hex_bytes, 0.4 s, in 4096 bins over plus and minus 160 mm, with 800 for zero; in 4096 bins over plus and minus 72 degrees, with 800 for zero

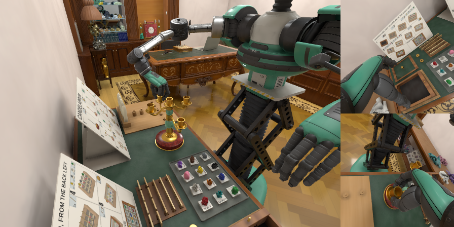R -51 385 763, 0 100 1, 97 1 -25, 23, tips 15 29 124, 24 66 125, 6 67 125, -10 41 63, -21 40 57. L 263 265 242, 0 100 -1, 91 0 40, 96, tips 15 12 123, 21 -106 124, 4 -106 125, -13 -107 122, -28 -104 102. Base. Camera 579, 0 53 85, 100 0 0

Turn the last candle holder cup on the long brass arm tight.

80880C800806806D3AEBC80D7FE8058008008008008008008018077DB7FF8037E2800800800800800800000800800800800800800800800800800800800800800800800800800
